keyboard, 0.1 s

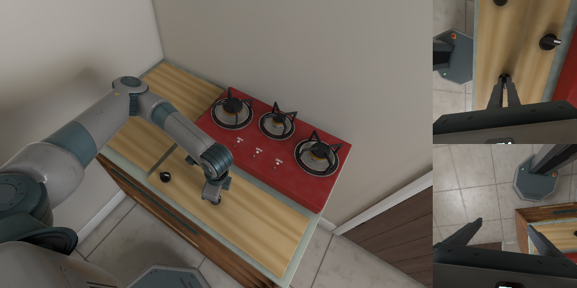R 267 531 -160, 0 100 0, -64 0 77, 128. L 1 789 307, 0 100 0, 32 0 95, 11. Base. Camera 827, 0 83 56, 100 0 0

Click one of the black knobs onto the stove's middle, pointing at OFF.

L> d4 r8 w4 q3 x11
